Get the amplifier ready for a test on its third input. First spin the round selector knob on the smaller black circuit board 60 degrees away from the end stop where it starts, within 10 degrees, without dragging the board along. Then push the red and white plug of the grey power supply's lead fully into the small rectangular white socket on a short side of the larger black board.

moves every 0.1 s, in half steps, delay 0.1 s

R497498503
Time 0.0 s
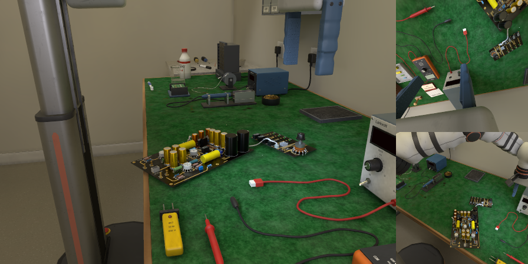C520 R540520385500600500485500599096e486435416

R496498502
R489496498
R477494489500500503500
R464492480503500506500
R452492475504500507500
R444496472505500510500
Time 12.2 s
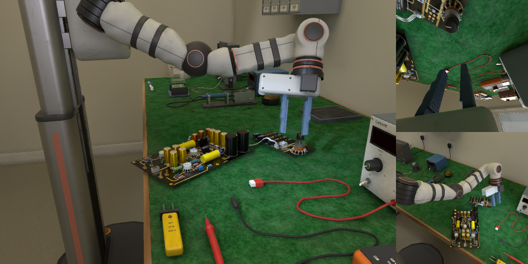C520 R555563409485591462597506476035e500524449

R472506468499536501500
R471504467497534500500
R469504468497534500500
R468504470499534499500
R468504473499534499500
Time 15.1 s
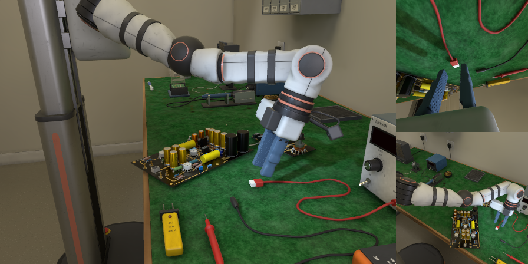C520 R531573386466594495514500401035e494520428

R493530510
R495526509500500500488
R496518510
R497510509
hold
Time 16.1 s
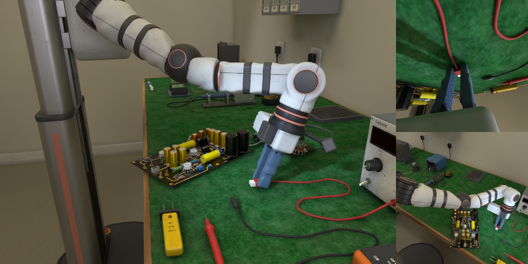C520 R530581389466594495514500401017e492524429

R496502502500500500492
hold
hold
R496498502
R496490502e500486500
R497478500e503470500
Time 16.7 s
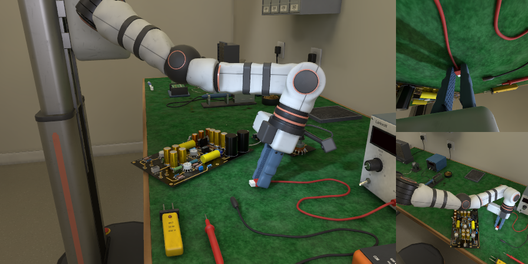C520 R530581389466594495514500401016e491525429

R497464503e501462499
R497454503e499460499
R496446502e498458496
R496448502e498458496
R496454502e501456499
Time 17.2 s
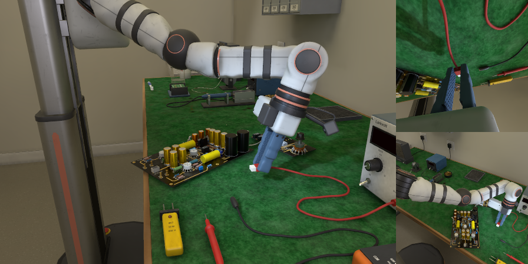C520 R530570389466594495514500401016e491516429

R497456503e501456499
R497456503e501458499
R497460503e500458500
R496460502e501458499
R497458503e501458499
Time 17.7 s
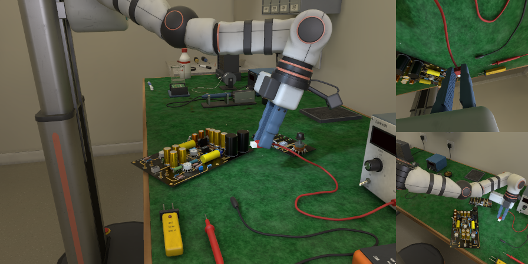C520 R530558389466594495514500401016e491504429

R497460503e501458499
R497458503e501458499
R496458502e501458499
R496458502e501458499
R496460502e501458499
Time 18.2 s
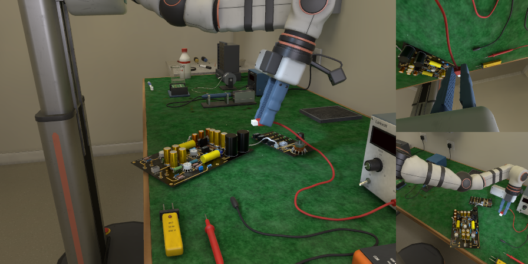C520 R530547389466594495514500401016e491493429

R497460503e501458499
R497464503e501458501
R497476503e504460501
R497488503
hold
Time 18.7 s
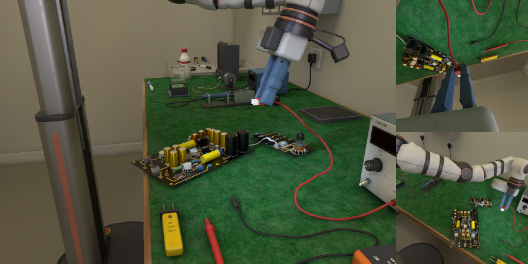C520 R530538389466594495514500401016e492482429

hold
hold
hold
R497504497503502491500
R497516492508504483500
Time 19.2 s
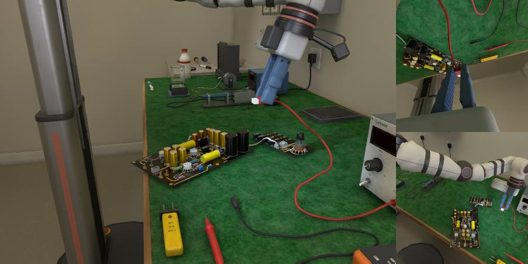C520 R530537389466594495514500401016e492481429

R495528485510506474500
R497534480512506467500
R497536480514506464500
R495536482514506464500
R494532486513508463500
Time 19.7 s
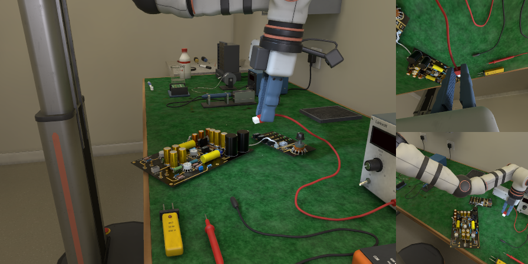C520 R530546384490599506509507401016e477487417

R494528489513510463500
R493524490513510463500
R491520492512510464500
R491516497510510466500
R490512502509512464500
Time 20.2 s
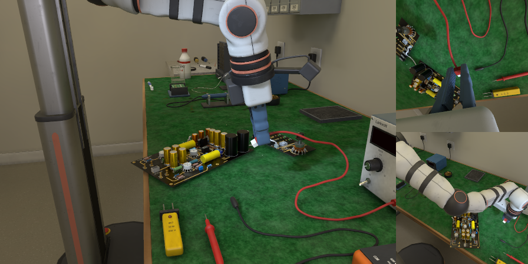C520 R528554381524596516505515401016e456482403

R489510503506514467500
R489510506503514470500
R488510510500514470500
R483510512496516472500
R481508512493518472500
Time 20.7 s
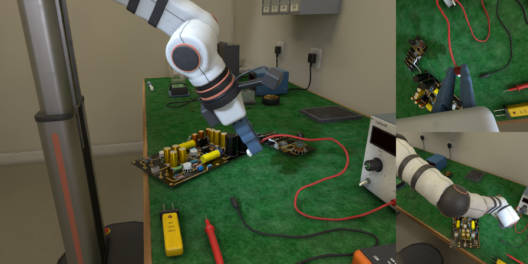C520 R525558382554583515497520402016e448467396

R478506515492520473500
R475502518489522473500
R474496522486524474500
R470490524485524475500
R467486527485526478500
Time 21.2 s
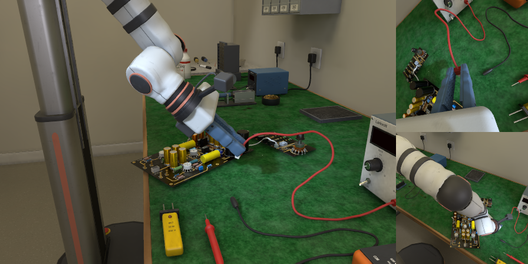C520 R519560386574567495482513403016e448461395

R461480530484528479500
R454476531484530482500
R446476534484530485500
R439476536485532486500
R429484535488534486500
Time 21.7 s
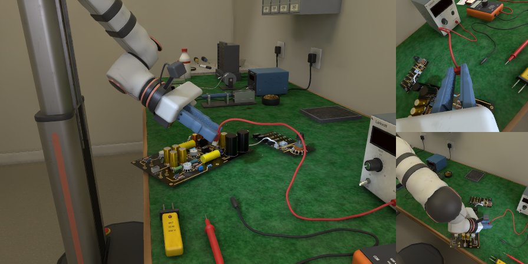C520 R506555394579550465457504410016e438466395

R420494535491532489500
R413508531493530490500
R412524524491528492500
R419544522490522493500
R429562521491518497500
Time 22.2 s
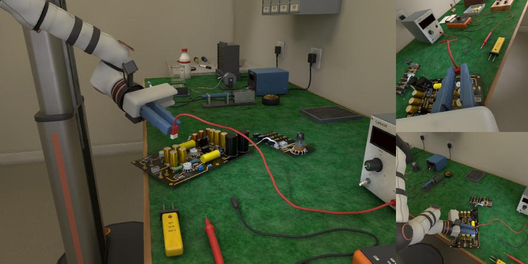C520 R483555402568538438432501426016e407483414

R455564516496512499500
R482556510501508499500
R497534506
hold
hold
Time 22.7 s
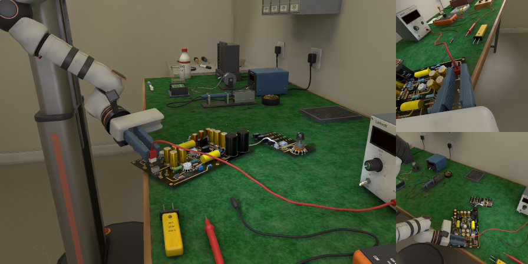C520 R473569406562534429425500434016e399495436

hold
R500500503
hold
hold
hold
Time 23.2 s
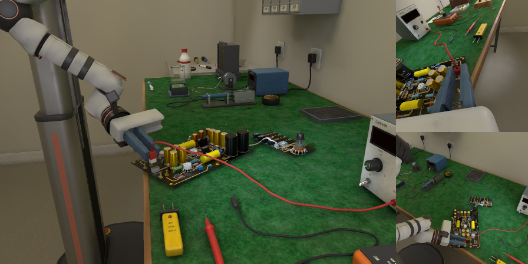C520 R473570406562534430425500434016e399495436

R504504501
R507508501500500503500
R506508503
R503506503
R500504503
hold
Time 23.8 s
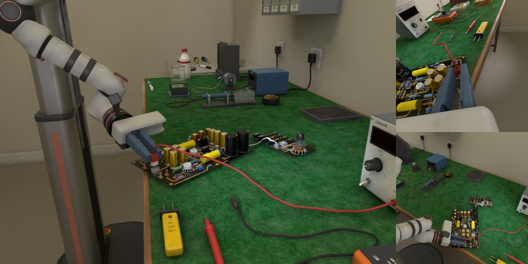C520 R474571406562535430425500434016e400496437

R501500501
hold
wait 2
R503500503
R506500503
hold
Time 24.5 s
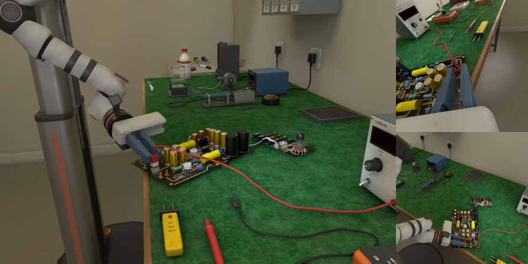C520 R474572406562535430425500434016e400496437

hold
R500500503
R497502503
R499504501
R501504501
R503504503
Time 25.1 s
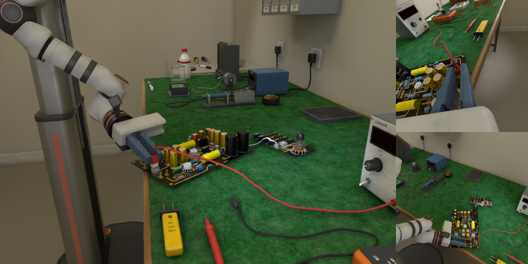C520 R474572406562535430425500434016e401497437

R503506503
R500508503
R500508503
hold
R501506501
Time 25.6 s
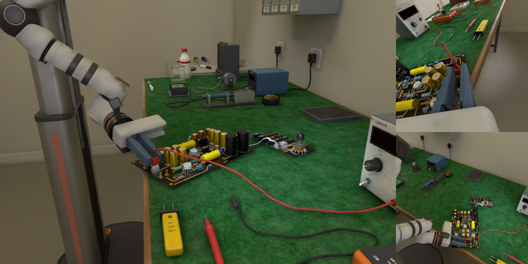C520 R474573406562534429425500434016e401498439

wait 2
R501510501
R501514501
R501516501
R501516501
R501514501
